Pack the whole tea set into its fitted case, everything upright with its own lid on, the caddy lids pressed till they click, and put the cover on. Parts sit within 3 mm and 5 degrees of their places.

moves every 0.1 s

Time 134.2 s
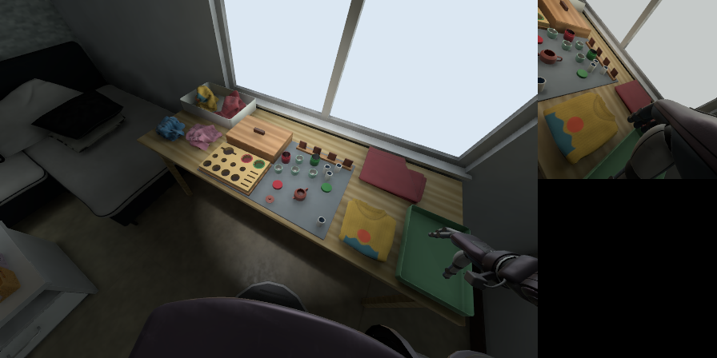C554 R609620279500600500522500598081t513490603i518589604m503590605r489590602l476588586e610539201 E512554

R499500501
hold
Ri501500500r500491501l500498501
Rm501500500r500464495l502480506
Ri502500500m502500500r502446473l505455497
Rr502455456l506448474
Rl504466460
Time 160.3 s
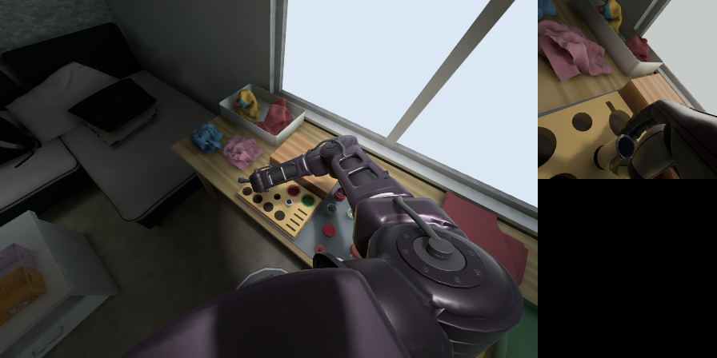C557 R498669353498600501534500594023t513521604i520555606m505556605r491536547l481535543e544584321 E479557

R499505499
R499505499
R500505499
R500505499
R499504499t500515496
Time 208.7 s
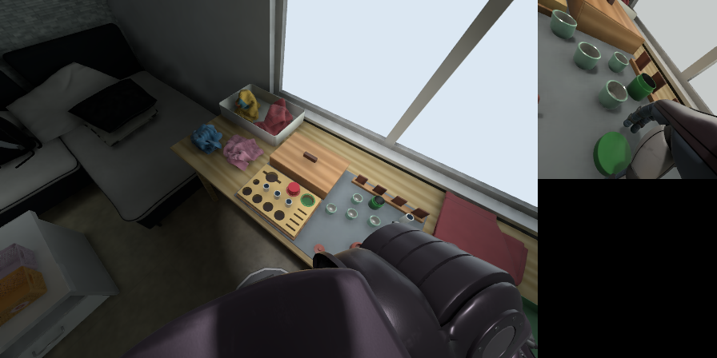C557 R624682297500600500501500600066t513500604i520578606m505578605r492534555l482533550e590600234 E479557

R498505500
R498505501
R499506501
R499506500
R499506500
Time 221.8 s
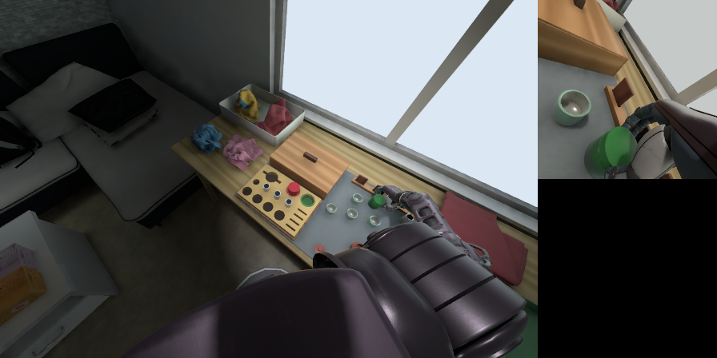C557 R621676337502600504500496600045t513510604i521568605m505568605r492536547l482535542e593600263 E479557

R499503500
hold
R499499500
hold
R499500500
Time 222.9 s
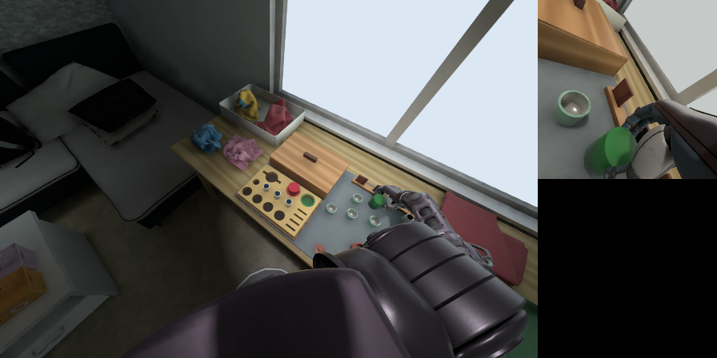C557 R621675336502600503500497600045t513510604i521568605m505568605r492536547l482535542e593599262 E479557

R499488500
R499491500
hold
hold
hold
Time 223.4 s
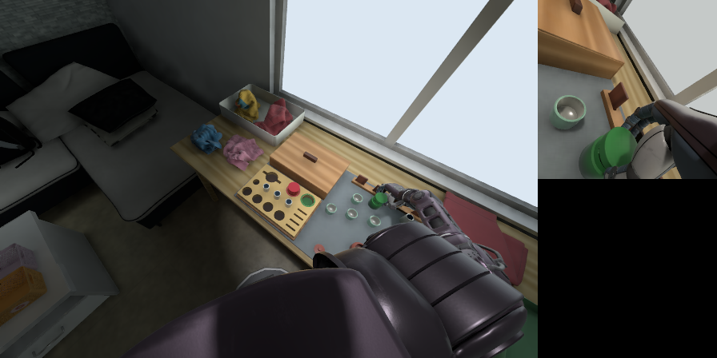C557 R621672337502600504500496600045t513510604i521568605m505568605r492536547l482535542e595597260 E479557

R498499499502500500500
R498500498505500500500
R498500497508500500500
R499500497510500500500
R499499498510500500500
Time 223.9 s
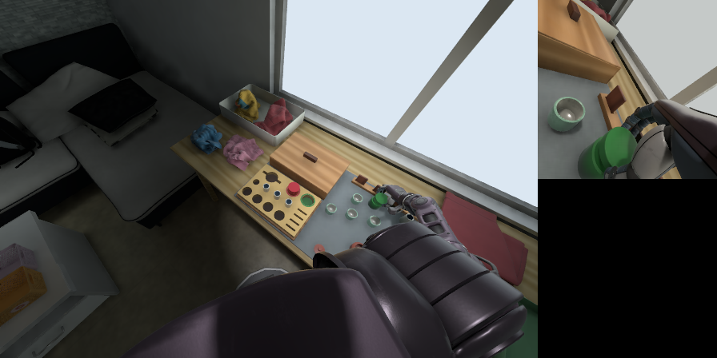C557 R621672336502599515500485599045t513510604i521568605m505568605r492536547l482535542e593600257 E479557

R499500498510500500500
R498500498509500500500
R498500497506500499500
R499501498503500499500
R499502499
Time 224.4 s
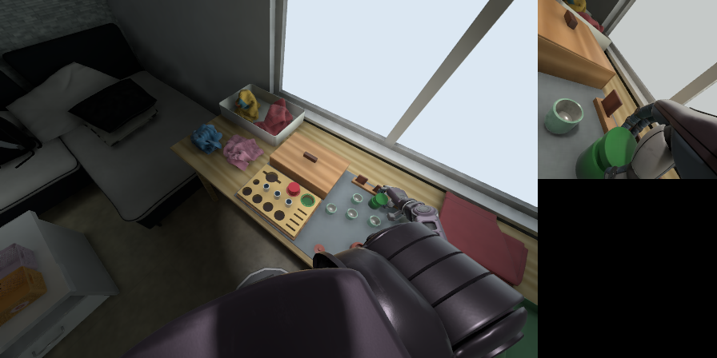C557 R621672335502597525500475597045t513510604i521568605m505568605r492536547l482535542e588605254 E479557

R499504500
R498505501
R498504502
R499502503499500500500
R499501505495500500500
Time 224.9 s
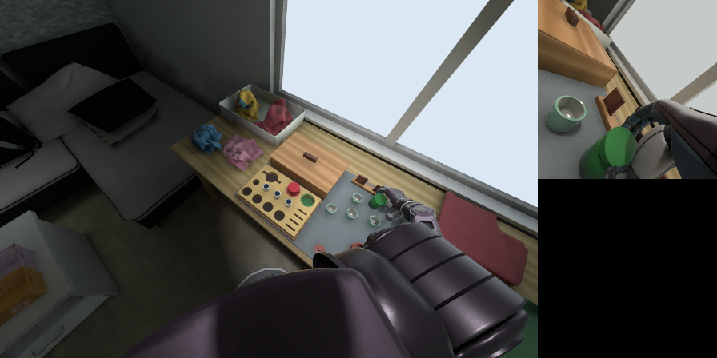C557 R621674336502597525500475597045t513510604i521568605m505568605r492536547l482535542e587607256 E479557

R499501505490500500500
R499502504487500500500
R499503502486500500500
R499503501489500500500
R499503500493500500500
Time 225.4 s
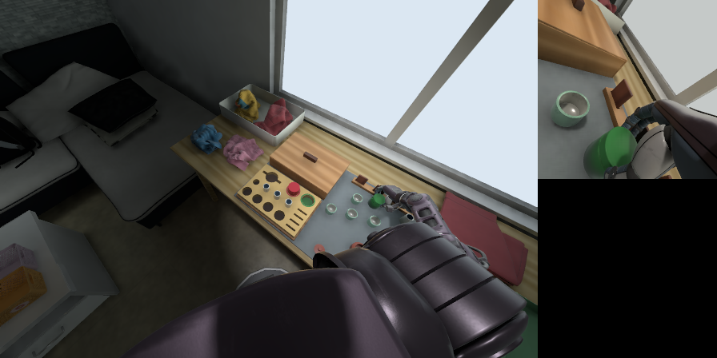C557 R621676337502600505500495600045t513510604i521568605m505568605r492536547l482535542e592601262 E479557

R499503499
R499499499501500500500
hold
hold
hold
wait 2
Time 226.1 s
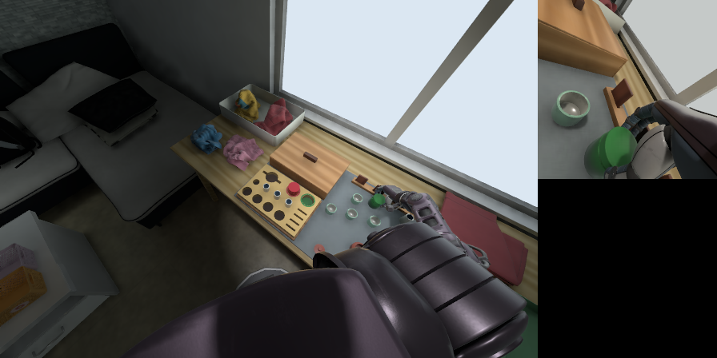C557 R621676337501600505500495600045t513510604i521568605m505568605r492536547l482535542e592600263 E479557

R499500500499500499500
hold
R499501500498500500500
R499502500
R499503500
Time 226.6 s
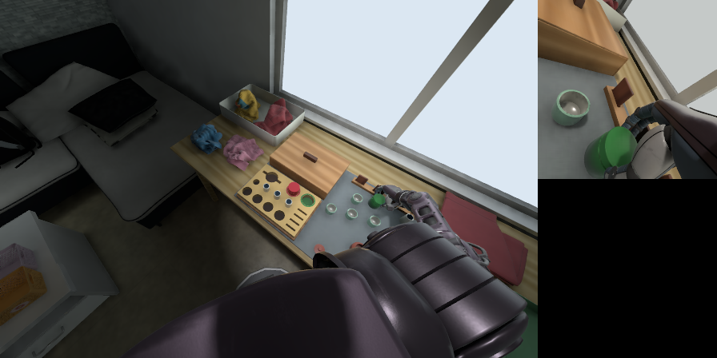C557 R621676337502600503500497600045t514510604i521568605m505568605r492536547l482535542e592600264 E479557

hold
R499499500
R499499499
hold
hold
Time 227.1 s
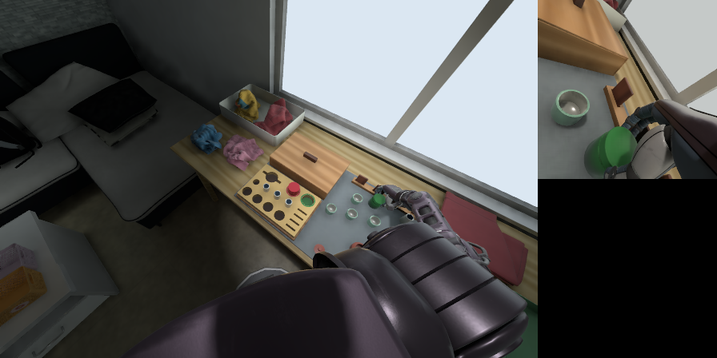C557 R621676337502600503500497600045t514510604i521568605m505567605r492536547l482535542e592600264 E479557

hold
Rt499519497i498491499m500489497
hold
R498498499
R498495499
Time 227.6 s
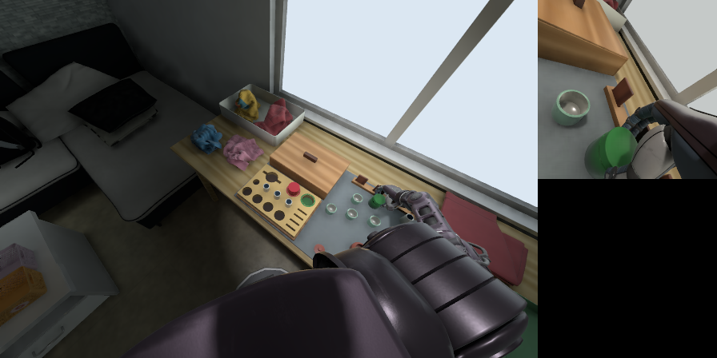C557 R621676337501600503500497600045t513510604i520568605m505568605r492536547l482535542e593600263 E479557

R499490500
R499487500
R499490500
hold
hold
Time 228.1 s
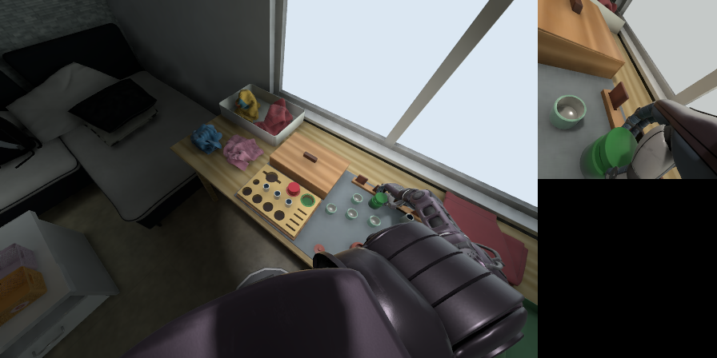C557 R621672337502600503500497600045t512510604i520568605m505568605r492536547l482535542e595597261 E479557

hold
R498499500501500500500
R498499498505500501500
R498499497508500501500
R499500496510500500500
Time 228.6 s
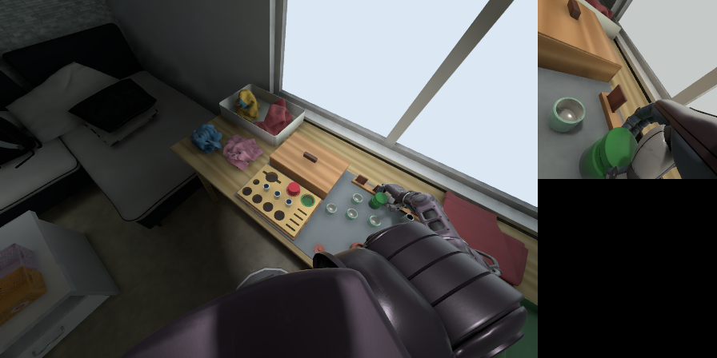C557 R621672337501599510500490599045t512510604i520568605m505568605r492536547l482535542e594599259 E479557

R499500497510500500500
R499499497510500501500t502519497
R498499497509500501500
R498499498507500500500
R499500499
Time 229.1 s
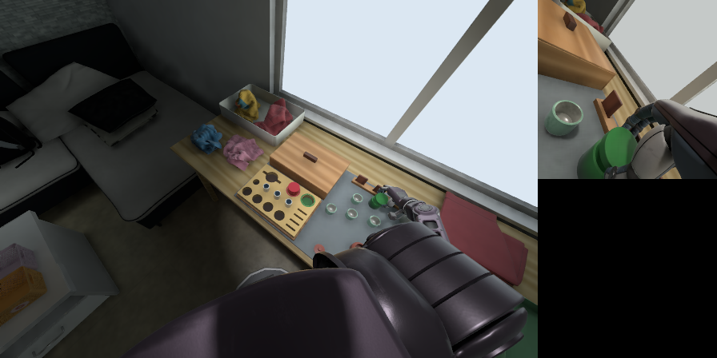C557 R621672336500597525500475597045t513510604i520568605m505567605r492536547l482535542e589605255 E479557

R499501500502500500500
R498504500
R498505500
R499504501
R499502503499500500500
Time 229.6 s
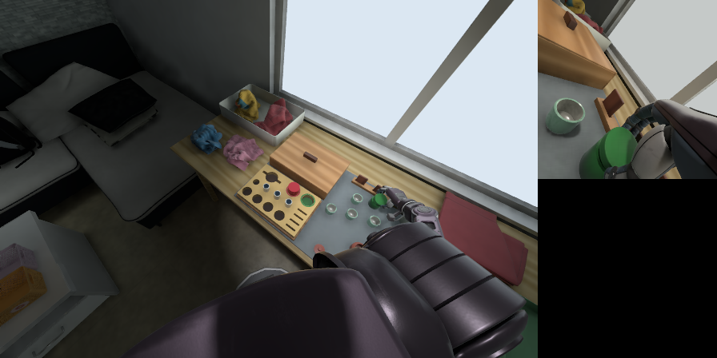C557 R621674336500597526500474597045t513510604i520568605m505567605r492536547l482535542e587607256 E479557

R499501504496500499500
R499501504491500499500
R499502504488500500500
R499502503487500500500
R499503502488500500500
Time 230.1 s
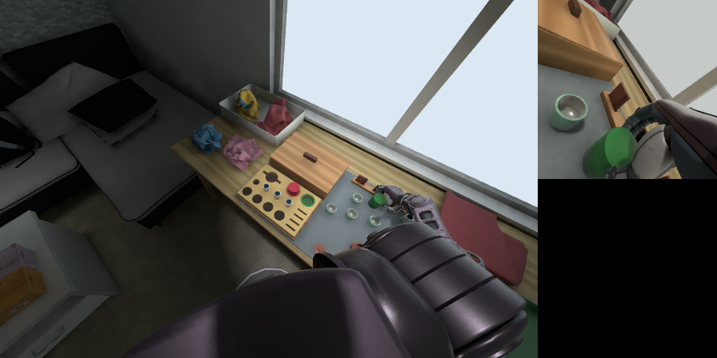C557 R621675337500600510500490600045t513510604i520568605m505567605r492536547l482535542e591602261 E479557

R499503500492500500500
R499502500495500500500
Rt499519497
hold
hold
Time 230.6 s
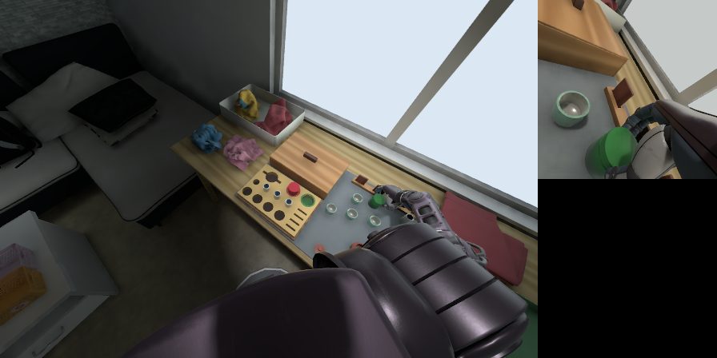C557 R621676337500600503500497600045t513510604i520568605m505567605r492536547l482535542e592600264 E479557

Rt501525495i499488499m500486496
Rt502533491i498484498m500483495
R499501499t502534491m499482495
R498503499i498484497
R498505500m499482494
R498507500
R498509499
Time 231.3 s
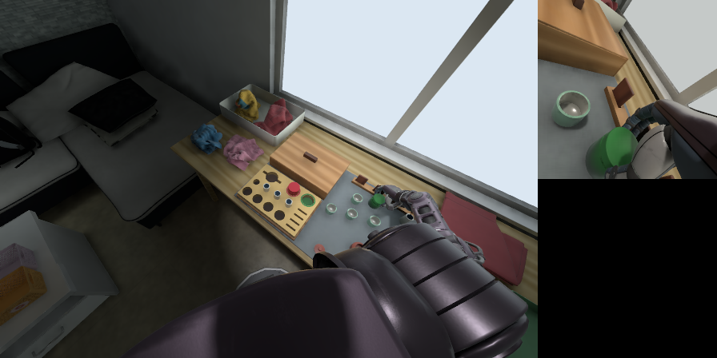C557 R622676338500600503500497600044t513510605i520567605m505567604r492536547l482535542e592601266 E479557

R499510499
R499511499
hold
R498509498
Ri499486498m500484496
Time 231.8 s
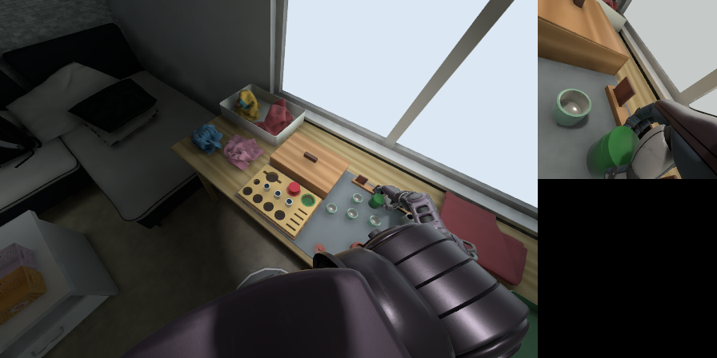C557 R622678338500600504500496600044t513510605i520566605m505566604r492536547l482535542e591602268 E479557

hold
hold
R498503499t500528493i499489498m501487497
R498500499t499524495i499490499m501488498
R498499500t499521496i499492499m501489498
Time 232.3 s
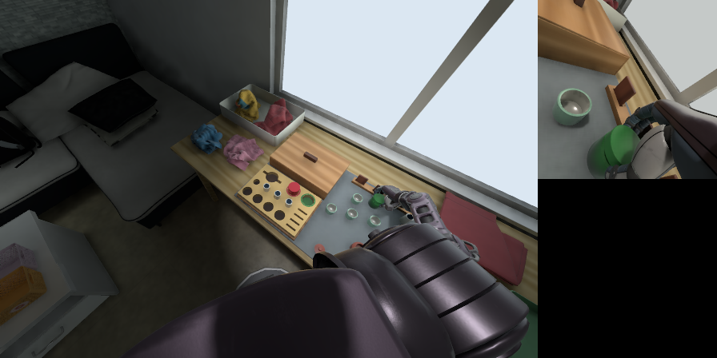C557 R622677338500600503500497600043t513511604i520567605m505567604r492536547l482535542e591601266 E479557

Rt499519497m500490499
Rt499515498i499494500m500491499
hold
Rt500515498
Rt500510499i499496500m500494499
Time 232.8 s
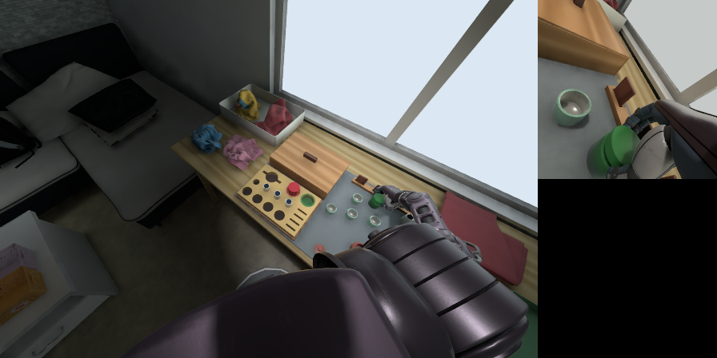C557 R621677338500600503500497600044t512511604i520567606m506568605r492536547l482535542e591601266 E479557

Rt500502500i500499500m500498500
Rt500498500i500502500m500501500
Rt500496500i500504500m500504500
Rt500493500i500507500m500507500r500500501l500500501
Rt501491500i500508500m500510500r500500503l500499503
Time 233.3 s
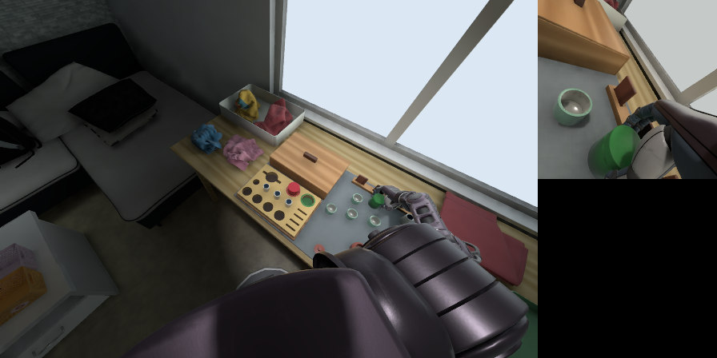C557 R621678337500600503500497600055t512506604i520573606m506573605r492536547l482535543e591601265 E479557

Rt501494500m500505500r500499503l501497503
Rr500498506l500499503
Rt501500500r500499504l501498503
Rt500501500
Rr500500502l501499502
hold
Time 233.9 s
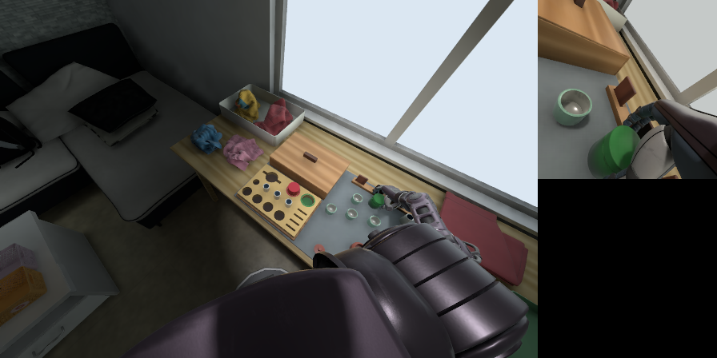C557 R621678337500600503500497600063t513502604i520577606m506577605r492534554l482532548e591601265 E479557

R499496499r500500502l500500501
R499486500498500499500r500500501l500500501
R500480500497500499500
R500482499l500500501e514485494
R500489498
